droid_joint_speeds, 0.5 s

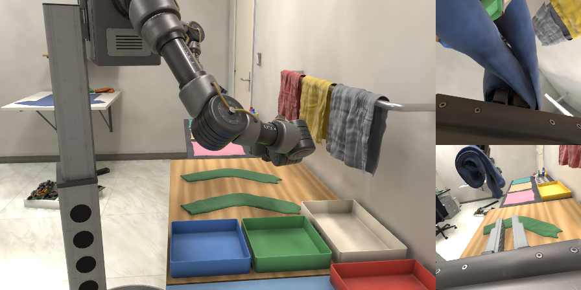R joints 16 37 -24 76 -70 35 4, 436 -201 217, 11 99 -12, 99 -11 -1, 14. L joints 79 23 -146 108 41 10 -173, 385 -25 307, -5 -98 -18, 58 -18 80, 4. Torso joints 943. Base. Camera -136 -1211 537, 38 88 -28, 92 -39 1

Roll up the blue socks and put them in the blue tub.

[0.23, 0.21, -0.06, 0.80, -0.05, -0.51, 0.95, 0.64, 0.00, 0.00, 0.00, 0.00, 0.00, 0.00, 0.00, 0.97, 0.000, 0.000, 0.000, 0.000]
